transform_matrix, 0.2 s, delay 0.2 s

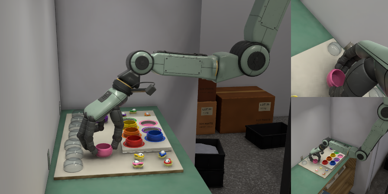R 659 -46 40, 0 0 -100, 100 8 0, 44, tips 20 24 148, 31 87 150, 8 88 149, -14 48 77. Base. Camera 906 919 464, -35 -90 -27, -93 36 1
matrix: -0.085 0.996 0.000 0.659 0.996 0.085 -0.002 -0.046 -0.002 0.000 -1.000 0.040; gripper: 0.044; thumb: 0.020 0.024 0.148; index: 0.031 0.087 0.150; middle: 0.008 0.088 0.149; ring: -0.014 0.048 0.077
base: 0.000 0.000 0.000

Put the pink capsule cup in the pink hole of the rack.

matrix: -0.085 0.996 0.000 0.646 0.996 0.085 -0.002 -0.057 -0.002 0.000 -1.000 0.068; gripper: 0.028; thumb: 0.021 0.036 0.146; index: 0.031 0.080 0.149; middle: 0.008 0.081 0.148; ring: -0.014 0.048 0.073
